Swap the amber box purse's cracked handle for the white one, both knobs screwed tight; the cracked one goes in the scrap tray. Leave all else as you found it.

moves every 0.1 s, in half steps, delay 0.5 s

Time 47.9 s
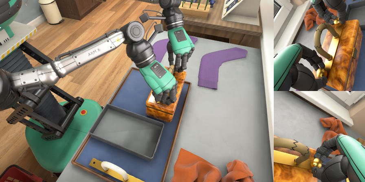C551 R515605328500600500588500453017t515532624i523564625m505563625r490540560l479540554e420560296 L529607364500600500451500587018t515470624i523438625m507436624r490460560l479460554e455561439

R500498498502448498500t501508498i499496499m500496499r500500499 L500498500502412498500t501493498i500503499m500504499
R500500500502474500500t499500500i499500500m500501500r500500501l500500501 L500498500502454500500t500501500i500499500m500499500r500500501l500500501
R500500500500510500500t500499500i500501500 L500498500502518500500t500501500i500498500m500499500r500501501
R500500500500544500500t500499500i500502500m500502500r500500501 L498500502502574500500t500502500i500498500m500498500
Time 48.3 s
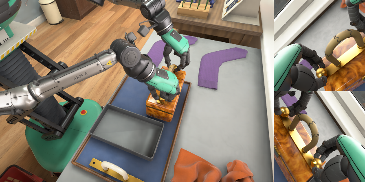C551 R515605328499600499594501533017t515532624i524564625m506563625r491541558l479541552e416559287 L529607364499600499402499520017t515469624i523438625m506436624r490459557l479459551e452567437

R498500500500572500500t500499500i500502500m500502500 L499500504502606500500t500502500i500497500m500498500
R500500502500590500500t500497500i500504500m500504500e504506510 L501500504500616500500t500504500i500496500m500496500
R500498502500604500500t500494500i500506500m500505500r500500502l500500502 L500498502500614500500t500505500i500494500m500495500r500500503l500500502
R502498502500614500500t500497500i500502500m500501500r500500504 L500498502500612500500t500502500i500498500m501500500r500500504l501502505
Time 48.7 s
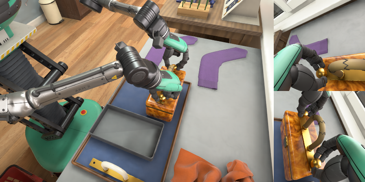C551 R515605328500600500589500546020t515530624i523565625m506564625r490541558l478541552e416558287 L530606363500600499400500497020t515470624i523437625m506434625r490459557l478459552e452568430

R500498502500616500500i500499500m501500500r500499503l501498503 L502496500498600500500
R500498502498616500500i500499500m501500500r500499506l500499504 L502496500498584500500i500498501m500500501r500500506l501501505
R500498500496590501500t500505500i500495500m500496500l501499505 L500498500498558500500t500496501i500503501m500504501l500500503
R498498502496550501500i500495500 L498498498498530500500t500496500m500505500
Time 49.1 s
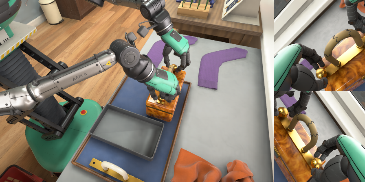C551 R515605328500600501598500481030t515525624i524570625m506569625r490541559l478541554e416560289 L529607364500600501430499572030t515475624i523431625m506429625r490460559l478459554e452565440

Rt500504500i500495500m500495500 L498500500t500501500i500506500m500506500
R498498500500500500500t501501500i500499500m501500500e502492498 L498500498500498500500t500497499i500501499m500501499
R500498500500494500500t501508498i499497499m500498499r500501498l500500499 L500500500500494500500t501489497i500503498m500503498r500500498l500500499
R500498500500492500500t502516495i499493497m500494497r500500497l500500497 L500498500500494500500t502480495i499507498m500507497r500500497l500500497
